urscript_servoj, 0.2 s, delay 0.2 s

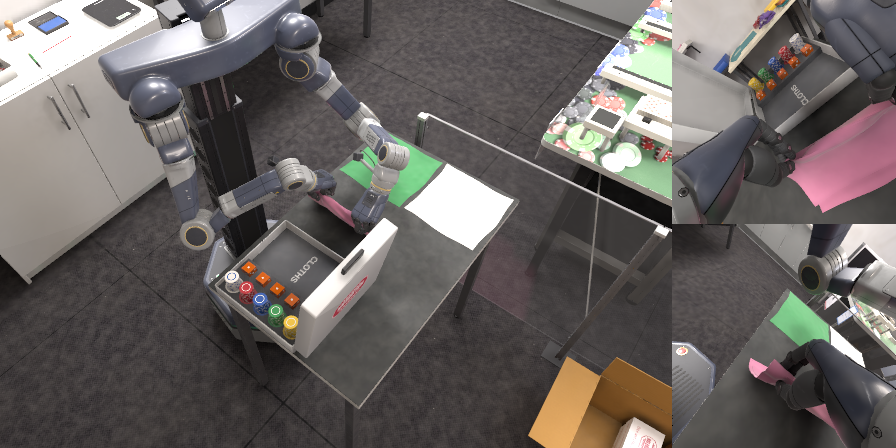R joints 11 29 -68 104 49 -81 -32, 281 105 74, 0 0 -100, -18 98 0, 0, tips 16 43 122, 24 56 125, 6 58 125, -10 43 56, -22 42 51. L joints 47 38 -61 92 64 -86 -55, 462 129 81, 5 1 -100, -18 98 0, 0, tips 16 -37 124, 24 -49 125, 8 -49 125, -9 -40 58, -21 -40 52. Torso joints 596. Base. Camera 1118 -474 1284, -48 37 -80, 63 78 -2
servoj([0.1947, 0.5064, -1.1833, 1.8094, 0.8583, -1.4198, -0.5598]) # right
rq_move(255) # right
set_thumb([0.016, 0.043, 0.122]) # right
set_index([0.024, 0.056, 0.125]) # right
set_middle([0.006, 0.058, 0.125]) # right
set_ring([-0.010, 0.043, 0.056]) # right
set_little([-0.022, 0.042, 0.051]) # right
servoj([0.8150, 0.6637, -1.0603, 1.6125, 1.1231, -1.5069, -0.9675]) # left
rq_move(255) # left
set_thumb([0.016, -0.037, 0.124]) # left
set_index([0.024, -0.049, 0.125]) # left
set_middle([0.008, -0.049, 0.125]) # left
set_ring([-0.009, -0.040, 0.058]) # left
set_little([-0.021, -0.040, 0.052]) # left
set_torso([0.596])
set_base([0.000, 0.000, 0.0000])

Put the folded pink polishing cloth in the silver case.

servoj([0.1786, 0.6064, -1.1310, 1.8744, 0.9444, -1.5021, -0.4787]) # right
set_thumb([0.018, 0.057, 0.117]) # right
set_index([0.022, 0.048, 0.122]) # right
set_middle([0.006, 0.050, 0.121]) # right
set_little([-0.021, 0.041, 0.051]) # right
servoj([0.7707, 0.7311, -1.0132, 1.6952, 1.1401, -1.5397, -0.8717]) # left
set_thumb([0.018, -0.058, 0.116]) # left
set_index([0.020, -0.037, 0.120]) # left
set_middle([0.005, -0.039, 0.119]) # left
set_ring([-0.010, -0.041, 0.056]) # left
set_little([-0.021, -0.042, 0.051]) # left
set_base([0.000, 0.000, -0.0001])
